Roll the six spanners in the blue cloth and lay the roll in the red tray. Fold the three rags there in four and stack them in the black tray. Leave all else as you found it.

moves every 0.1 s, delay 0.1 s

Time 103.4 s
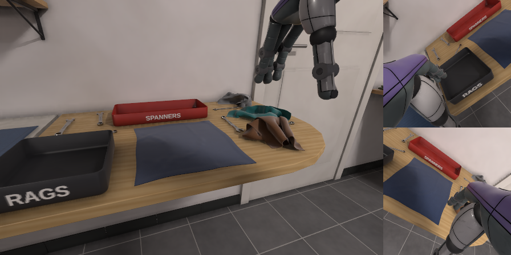C522 R529503316500600500477500597096t515488623i521606624m504606625r487607622e591504288 L436499288500600500523500403096t515512623i521394624m504394625r487393622e388498239 E486522

hold
R500499500 L500499500
R500495499e500496499 L500495499e500496499
R500490499e500491498 L500490499e501491498
R500486499e500487497 L501486499e501487497
R500483499e500484497 L501483499e502484498
R501479499e499481497 L500479499e502481498
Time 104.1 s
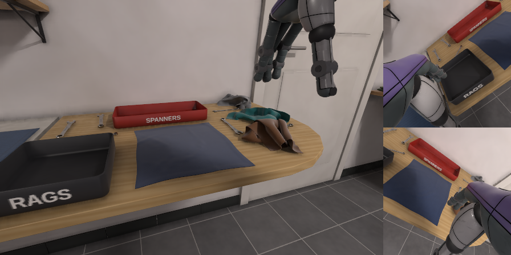C522 R529503317500600500477500597096t515488623i521606624m504606625r487607622e591504289 L436499289500600500523500403096t515512623i521394624m504394625r487393622e389498240 E486522

R501475499501500500500e498479498 L500475499501500500500e503479499
R500474500e497478497 L500474499e503477499
R499473500e497476497 L500474500e504476498
R500477500e498478496 L500477500e503478498
R500479500e500480496 L500479500e503480498
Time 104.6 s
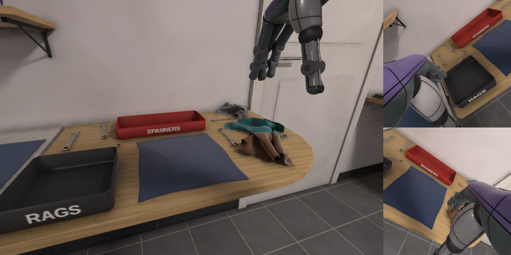C522 R528503321500600501477499597096t515488623i521606624m504606625r487607622e588506292 L435499293500600501523501403096t515512623i521394624m504394625r487393622e389500243 E486522

R500480500e500481496 L500481500e502481498
R500480500e500481496 L500480500e502481498
R500480500e500480496 L500480500e502481498
R500481500e500481496 L500481500e502481498
R500481500e500481496 L500481500e502481498
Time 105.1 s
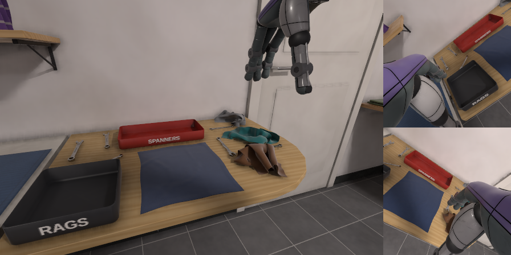C522 R527504324500600501477499597096t515488623i521606624m504606625r487607622e587506293 L434500296500600501523501403096t515512623i521394624m504394625r487393622e390501245 E486522

R500481500e500481496 L500480500e502481498
R500481500e500481497 L500481500e502482499
R500479500e499479496 L500479501e502480498
R500481500e500481497 L500482500e502481498
R500481500e500480497 L500480500e502481498
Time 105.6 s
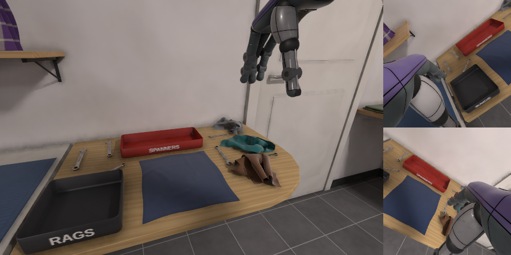C522 R527505328500600501477499597096t515488623i521606624m504606625r487607622e586507295 L433501300500600501523501403096t515512623i521394624m504394625r487393622e390502248 E486522

R500478501e499478497 L500478500e503479498
R500480501e499480497 L500479500e502481499
R500479500e499479497 L500479501e502480499
R499479500e499479497 L500479501e502479498
R499478500e498479498 L500479500e502479498
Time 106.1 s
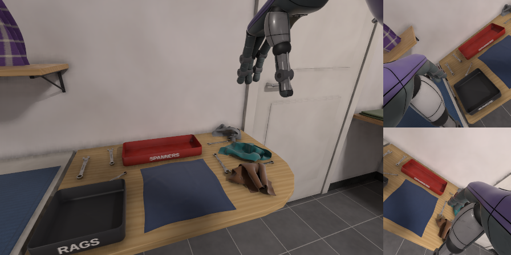C522 R526506331500600501477499597096t515488623i521606624m504606625r487607622e585508296 L432502303500600501523501403096t515512623i521394624m504394625r487393622e391503250 E486522

R500477500e498479498 L500478500e503479499
R500478501e499479497 L499478501e503480499
R500482501e500482498 L499482501e502482499
R500480500e499481498 L500481500e502481499
R500480500e499481498 L500480500e502480499
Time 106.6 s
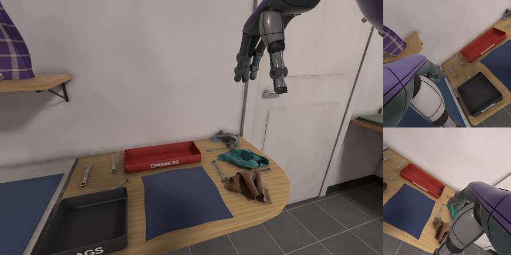C522 R525506334500600501477499597096t515488623i521606624m504606625r487607622e583508297 L431502306500600501523501403096t515512623i521394624m504394625r487393622e391504252 E486522

R500479500e499480498 L500479500e502480499
R500480500e499480498 L500479500e502480499
R500480501e500480498 L500480501e502480499
R500483501e501481497 L500483501e500481498
R500488501e501486498 L500488501e500485498
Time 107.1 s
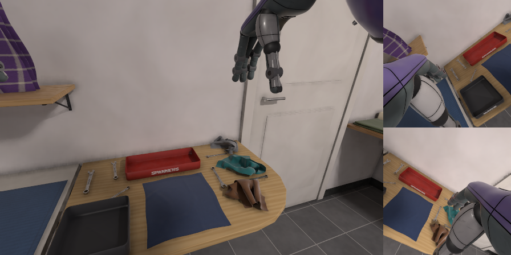C522 R525506336500600501477499597096t515488623i521606624m504606625r487607622e583509299 L431502308500600501523501403096t515512623i521394624m504394625r487393622e391505254 E486522

R500493500e500491499 L500493500499500500500e500491499
R500497500499500500500 L500497500
L500499501
hold
R500499500
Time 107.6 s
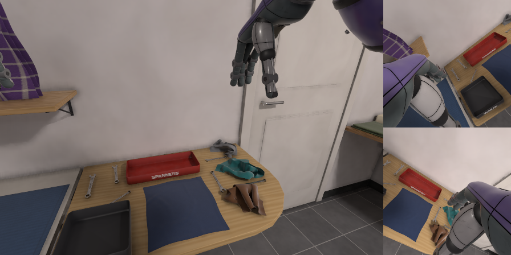C522 R524508337500600500477500597096t515488623i521606624m504606625r487607622e583511299 L431504310500600500523500403096t515512623i521394624m504394625r487393622e391507254 E486522

hold
hold
E507512
E522538
E539567
E550584
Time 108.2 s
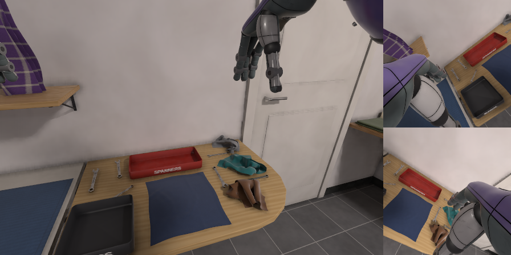C528 R532505336500600500484500599096t515488623i521606624m504606625r487607622e587508294 L436501315500600500516500401096t515512623i521394624m504394625r487393622e393504263 E490529

E547580
E532555
hold
hold
hold
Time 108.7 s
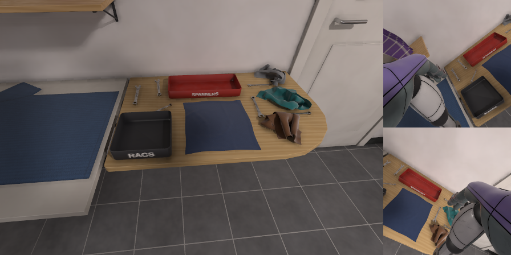C545 R549500333500600500500500600096t515488623i521606624m504606625r487607622e596503282 L451496328500600500499500400096t515512623i521394624m504394625r487393622e400499283 E500545

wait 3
E500502
E500518
E500546
E500571
E500580
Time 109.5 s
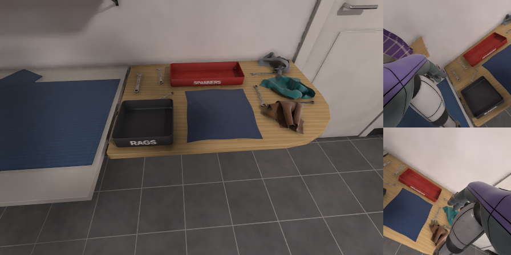C551 R549499334500600500500500600096t515488623i521606624m504606625r487607622e596502284 L451495329500600500499500400096t515512623i521394624m504394625r487393622e400498285 E500551

E500564
hold
hold
hold
hold
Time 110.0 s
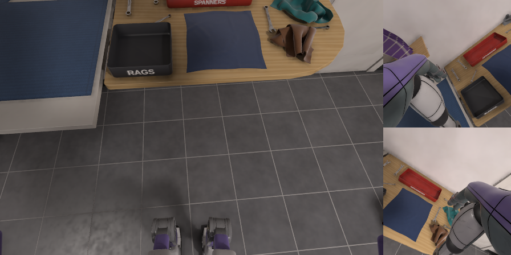C566 R549496339500600500500500600096t515488623i521606624m504606625r487607622e596499289 L451492334500600500499500400096t515512623i521394624m504394625r487393622e400494289 E500566

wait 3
B503500500
B510499499
L500500501 B520498498
B530497498
B540496497
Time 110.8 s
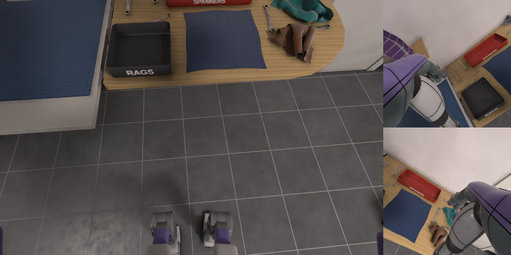C566 R549495339500600500500500600096t515488623i521606624m504606625r487607622e596499289 L451491334500600500499500400096t515512623i521394624m504394625r487393622e400495290 E500566

B548494497
B555494496
B561493496
B566493495
B569492495
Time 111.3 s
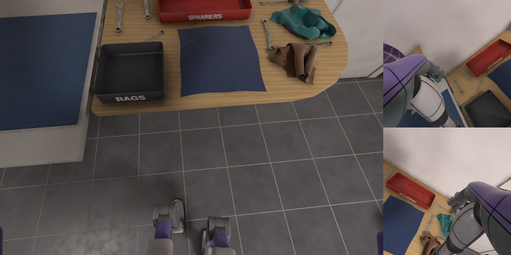C566 R549496339500600500500500600096t515488623i521606624m504606625r487607622e597499289 L451491334500600500499500400096t515512623i521394624m504394625r487393622e400494290 E500566

B570492495
B569492495
B568493495
B566493495
B560494495
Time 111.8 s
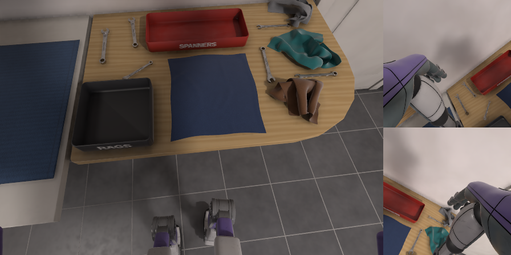C566 R549496339500600500500500600096t515488623i521606624m504606625r487607622e597499292 L451491334500600500499500400096t515512623i521394624m504394625r487393622e400494293 E500566

B554494496
B548495496
B539496497
B530497498
B521497499
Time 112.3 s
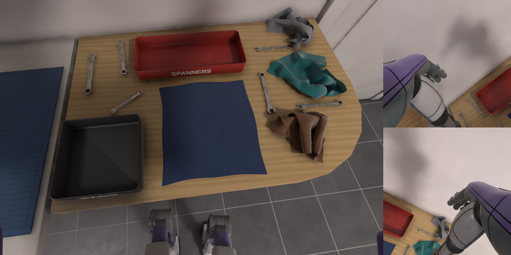C566 R549496339500600500500500600096t515488623i521606624m504606625r487607622e596499288 L451492334500600499499499400096t515512623i521394624m504394625r487393622e400494289 E500566

B511498499
hold
hold
hold
hold
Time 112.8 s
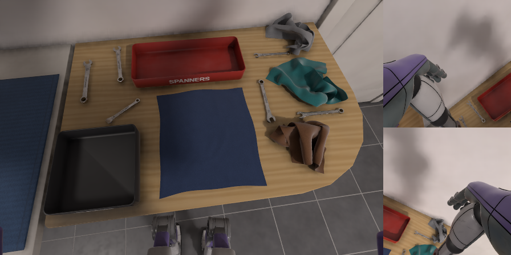C566 R549496339500600500500500600096t515488623i521606624m504606625r487607622e596499289 L451491334500600500499500400096t515512623i521394624m504394625r487393622e400494290 E500566

hold
hold
hold
hold
Lm500502500
Li498500500m500519499r500511501
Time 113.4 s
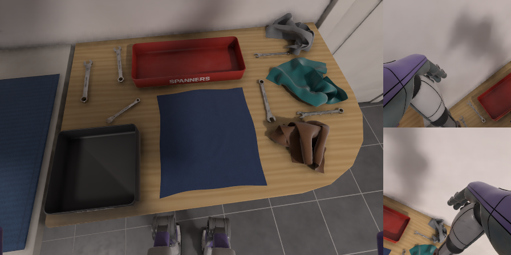C566 R549496339500600500500500600096t515488623i521606624m504606625r487607622e596499289 L451492334500600500499500400096t515512623i521394624m504396625r487394622e400494289 E500566

Li496500500m500544485r500542494
Li495500500m502554462r502563467
Lm502539457r503549448
Li498500500m502516471r502521458
Lr501502478
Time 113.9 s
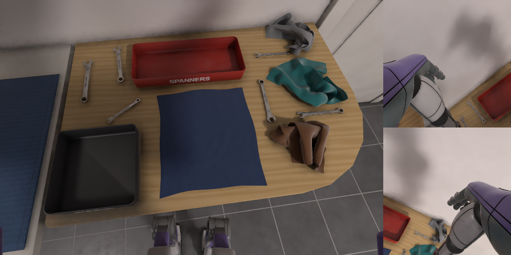C566 R549496339500600500500500600096t515488623i521606624m504606625r487607622e596499289 L451492334500600500499500400071t515512623i515395624m506457580r490461571e400494289 E500566

Lm500501494
Lm500500495
Rm500498500 Lr500500499
Ri498500500m500481499r500489501
Ri496500500m500456485r500458494
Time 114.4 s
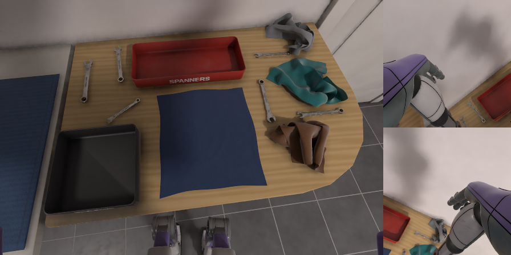C566 R549496339500600500500500600096t515488623i521606624m504600625r487604622e596499289 L451492334500600500499500400072t515512623i515394624m506457574r490460567e400494289 E500566

Ri495500500m502446462r502437467
Rm502461457r503452448
Ri498500500m502484471r502481459
Rr501497481
Rm500499494r500499493
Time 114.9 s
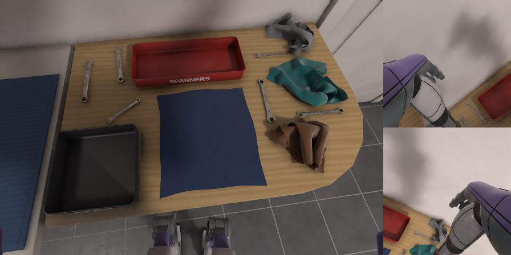C566 R549496339500600500500500600071t515488623i515605624m506543578r490540570e596499289 L451492334500600500499500400072t515512623i515394624m506457574r490460566e400494289 E500566

Ri500499500m500500495r500500495
R501502500t500506502i500494502 L501506499500501500500t500494502i500505502
R502504499501500500500t500511501i500489501e506501495 L502516498500502500500t500489502i500511502e490505493
R504508499502499500500t500511501i500485498e511502490 L503528497500504500500t500489501i500511501e483507487
R506511498503499500500t500510499i500489495e515503485 L504538495500505500500t500490499i500512496e481515488
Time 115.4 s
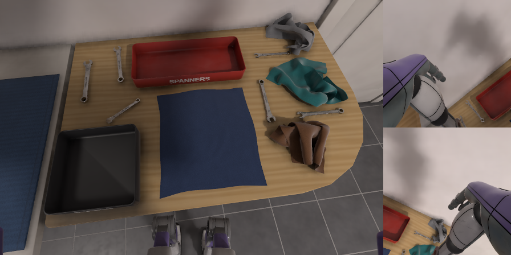C566 R550498339500600502499498600052t515499625i515589624m506543574r490540566e599499287 L452500333500600500495500400054t515501625i515407625m506457574r490460566e396496287 E500566

R508515498503499500500t500509495i500490488e517504483 L505546494500506500500t500492495i500510491e482523491
R509516498503499500500t500511489i501489485e517507484 L505548495500507500500t499490490i500512484e484527492
R509516498503499501500t500511484i501489489e515511486 L505548495500507499500t501488484i501511487e484526491
R509518498503499501500t501510487i501490495e514513487 L504548495500506499500t501490487i501510492e486524489
R509518498503499500500t501511493i501491499 L504546496500506500500t501489492i501510498
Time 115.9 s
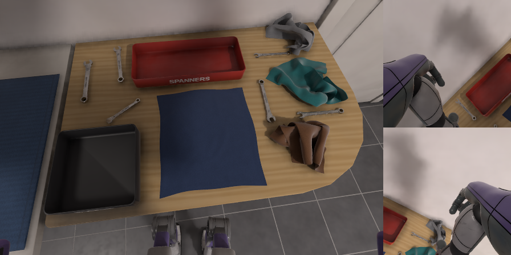C566 R554507338500600508498492600025t516517608i517572608m506543574r490540566e607504279 L455525330500600500484500401027t516483608i516426608m506457574r490460566e388509282 E500566

R510519498503499500500t501510497 L503547496500507500500t501490497i501506499
R510519498503499500500t501511499i501495499 L502548496500507500500t501496499i501505500
R511520498503499500500t500500499 L501548496500507499500t500499500
R511520498503499500500t500505497i501490495m500500498r500500497 L501547497500507499500
R511521497503498501500t500497500i500498500m500500501r501500500 L501548498500508500500t500497500
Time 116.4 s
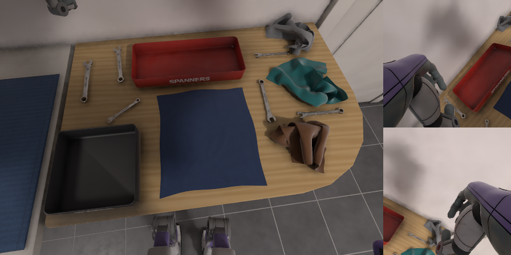C566 R560517337500599513496487599010t517528605i518562605m506543573r490540565e614511270 L456551329500600500471500404017t517477607i518433608m506457574r490460566e382521275 E500566

R511522497503498501500t501502501m500500501r500500501 L500549498500510500500t500498500i500501500e492517485
R512523498504499500500t500501501i500500501r500500501 L500552498500511500500t500496498i500505498m500500499r500500498e493515485
R513525498504499500500t501511497i502490496m500500498r500500498 L499553498500512500500t501498500i499500500m500500501r500500499
R514527497504499500500t500502500i500501501m500501500r500500501 L499555498500513500500i500499500m500500501
R514528497504499501500t500499501m500500501r500500501 L498555498500513500500t500500501r500500501
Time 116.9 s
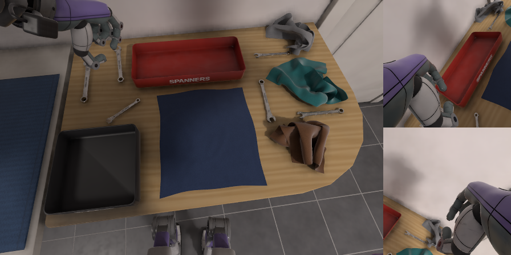C566 R567531336499598520493480598005t518532605i519560607m506544573r490540566e620517257 L456579328500600500451500413013t518473607i517434608m506457574r490460565e379530268 E500566

R514527497504499501500 L499551499500513499500
R514527498504499500500 L498546499500513499500
R514527498504499500500 L497541499500513500500
R513526498504499501500 L495534500500514500500
R512524497504499501500 L492527501500516500500e500500500
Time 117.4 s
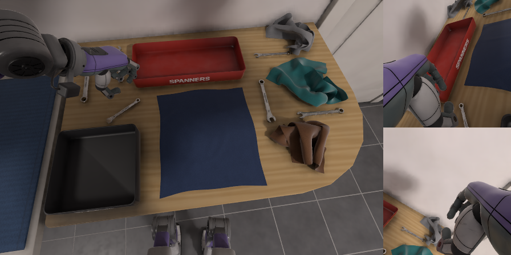C566 R574544335498596527492472596009t517530606i518564608m506543575r490540566e623520242 L454601327500600499431500428013t517473607i518434608m506457575r490460566e379537266 E500566

R511523498504500500500 L485523503500517500500
R511523498504500500500 L476519506501518500500
R511522498504499501500 L470517508500518500500
R511521498504499501500 L466514510500518500500
R511520498503500500500 L466511511500517500500
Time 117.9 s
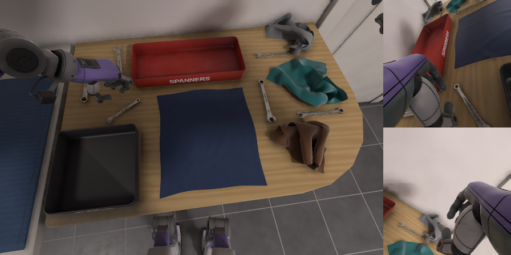C566 R579555334497594534491466594009t517530606i518564608m506543575r490540566e623519232 L442609330500600499413500451013t517473607i518434608m506457575r490460566e378536265 E500566

R511521498503500500500 L466509514500516500500
R511521499503500501500 L468508518500515500500
R511520499503500501500 L468506524501513500500
R512520498503500500500 L466506531500512500500
R513520498503500500500e500504492 L463505537500512501500
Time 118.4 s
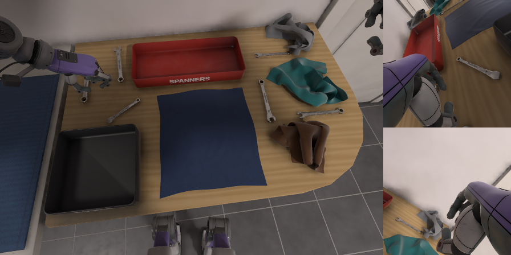C566 R585565334496592539491461592009t517530606i518564608m506543575r490540566e623518227 L424613342501600500403501475013t517473607i518434608m506457575r490460566e383541272 E500566

R510517499503500500500 L469503534500510501500
R508512499503500500500 L475501528500507501500
R505507499 L484500518501504501500
R502503499 L493500507500502501500
L498500502500501501500
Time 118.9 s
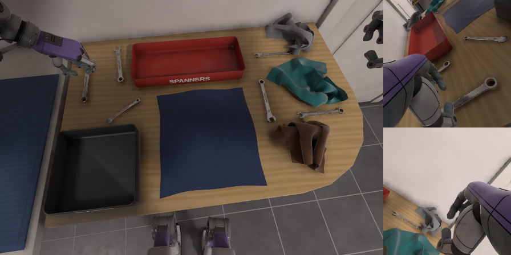C566 R588571333496591542491458590009t517530606i518564608m506543575r490540566e623519225 L413614353501600500401501486013t517473607i518434608m506457575r490460566e393545285 E500566

hold
hold
L500503501
L500508501
L501512501500500501500
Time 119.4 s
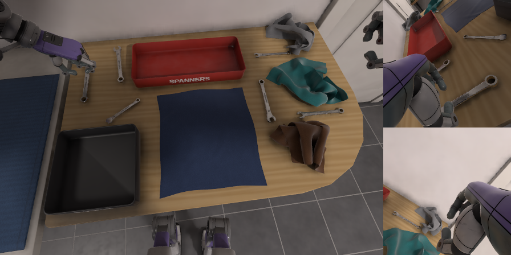C566 R588571333496591542491458590009t517530606i518564608m506543575r490540566e623519225 L413615354500600500401500486013t517473607i518434608m506457575r490460566e394545286 E500566

L500513501
L500513501
L500513501
L500509500
hold
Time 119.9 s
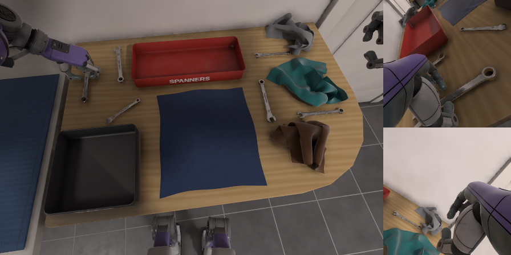C566 R588571333496591542491458590009t517530606i518564608m506543575r490540566e623519225 L413622354500600500401500486013t517473607i518434608m506457575r490460566e397548287 E500566

L500501500
hold
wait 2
L499501500
hold
L500502500
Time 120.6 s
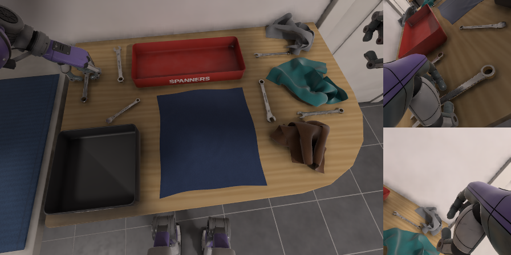C566 R588571333496591542491458590009t517530606i518564608m506543575r490540566e623519225 L413622354499600500401499486013t517473607i518434608m506457575r490460566e398549287 E500566

hold
L500502500
hold
L500502500
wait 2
Lt500496500i500503501
Lt500495500i500504501
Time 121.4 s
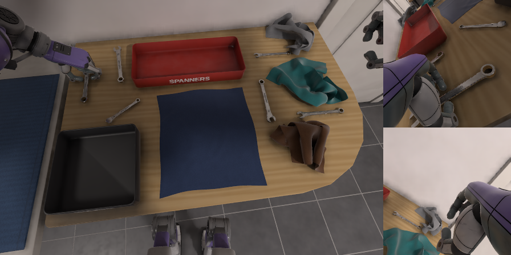C566 R588571333496591542491458590009t517530606i518564608m506543575r490540566e623519225 L413623354500600500401500486012t517472607i518434607m506457574r490460566e398549288 E500566

L500501500i500504501
Lt500497500i500505501
Li500505500
Lt500498500i500505500
Lt500498500i500505500
